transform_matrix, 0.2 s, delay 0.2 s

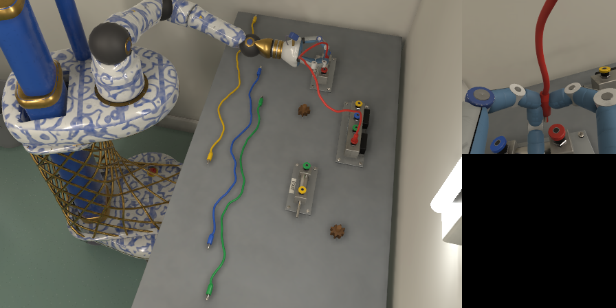R 705 30 108, 93 -37 3, -23 -64 -74, 4, tips 0 -6 131, 11 13 131, -8 0 131. Base. Camera 249 -1044 1174, 8 57 -82, 99 -13 0
matrix: -0.288 -0.227 0.930 0.705 -0.680 -0.636 -0.365 0.030 0.674 -0.738 0.029 0.108; gripper: 0.004; thumb: 0.000 -0.006 0.131; index: 0.011 0.013 0.131; middle: -0.008 0.000 0.131
base: 0.000 0.000 0.000

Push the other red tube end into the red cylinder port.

gripper: 0.024; thumb: 0.000 0.017 0.108; index: -0.017 -0.014 0.095; middle: 0.019 -0.011 0.097
